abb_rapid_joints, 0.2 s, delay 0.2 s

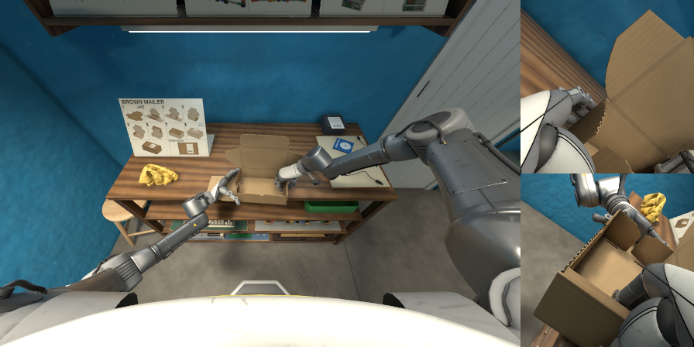R joints 73 43 -122 81 -4 17 70, 581 -115 841, 0 0 -100, 8 100 0, 11, tips 16 35 135, 25 61 135, 6 62 135, -11 64 131. L joints 13 27 -45 68 -11 33 125, 580 83 862, -1 -100 -7, -100 1 1, 104, tips 6 38 116, 25 -139 115, 7 -140 114, -11 -138 113. Torso joints 852. Base. Head 0 52. Camera 129 -1 1543, 61 0 -79, 0 -100 0
T_ROB_R: MoveAbsJ [73.1,43.0,-122.3,81.5,-4.5,17.4,69.9], vmax, fine, tool0;
T_ROB_R: g_MoveTo 10.9;
T_ROB_R: Set_thumb [15.8,34.7,135.4];
T_ROB_R: Set_index [25.3,61.4,135.2];
T_ROB_R: Set_middle [6.1,62.1,135.0];
T_ROB_R: Set_ring [-10.9,64.0,130.7];
T_ROB_L: MoveAbsJ [13.3,27.2,-45.1,67.7,-10.9,33.1,125.2], vmax, fine, tool0;
T_ROB_L: g_MoveTo 103.7;
T_ROB_L: Set_thumb [5.9,37.6,115.9];
T_ROB_L: Set_index [24.9,-139.3,114.9];
T_ROB_L: Set_middle [6.9,-139.8,114.4];
T_ROB_L: Set_ring [-10.9,-138.2,112.7];
Set_torso [852.2];
Set_base [0.0,0.0,0.0];
Set_head [0.0,52.3];

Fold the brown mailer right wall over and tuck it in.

T_ROB_R: MoveAbsJ [73.0,42.9,-122.1,81.5,-4.5,17.4,69.9], vmax, fine, tool0;
T_ROB_R: g_MoveTo 0.0;
T_ROB_R: Set_thumb [13.9,47.2,132.0];
T_ROB_R: Set_index [25.1,60.3,134.4];
T_ROB_R: Set_middle [6.0,61.9,134.8];
T_ROB_R: Set_ring [-10.8,63.9,130.7];
T_ROB_L: MoveAbsJ [12.8,26.4,-44.5,67.5,-10.2,34.5,124.7], vmax, fine, tool0;
T_ROB_L: Set_thumb [4.8,34.4,117.9];
T_ROB_L: Set_index [24.0,-135.1,117.8];
T_ROB_L: Set_middle [6.4,-137.9,115.3];
T_ROB_L: Set_ring [-10.9,-137.3,113.7];
Set_base [0.0,0.1,0.0];
